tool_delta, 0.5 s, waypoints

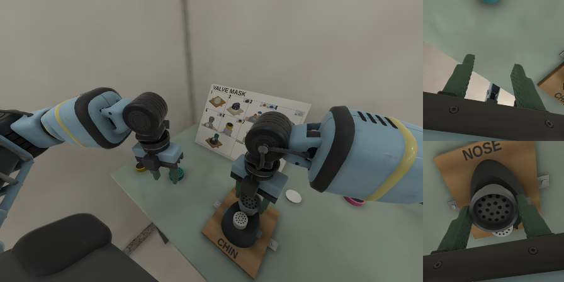R 103 352 207, 0 100 -1, 76 -1 -65, 58. L -135 337 272, -1 100 1, 97 1 -24, 50. Base. Camera 449, 0 60 80, 100 0 0

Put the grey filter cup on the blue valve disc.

R500500500500500627491 L500500500 B500500500
